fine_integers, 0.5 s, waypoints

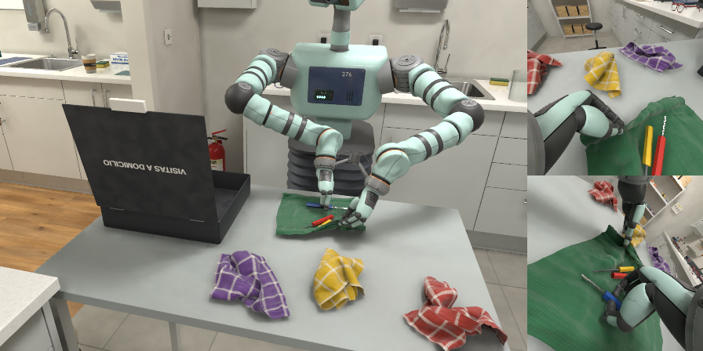R 462 12 6, 0 2 -100, 100 0 0, 3, tips 15 27 90, 16 48 92, 5 37 54. L 590 58 43, -17 -63 -76, -94 -12 31, 0, tips 8 -35 105, 14 -42 105, 5 -38 53. Base. Camera 1502 36 598, -88 -18 -43, -20 98 1
46177,1196,613,-22130,-22143,-161,284,1507,2716,9048,1552,4788,9169,541,3732,5426,59037,5842,4319,19325,-15341,3618,0,823,-3491,10457,1416,-4178,10502,542,-3783,5292,0,0,0

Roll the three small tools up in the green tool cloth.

46155,1163,628,-22130,-22144,-162,835,1501,2326,9059,1547,5269,9186,543,3736,5420,59033,5807,4322,19341,-15351,3634,0,1427,-4955,9857,1732,-2764,9865,543,-3785,5282,-19,13,0
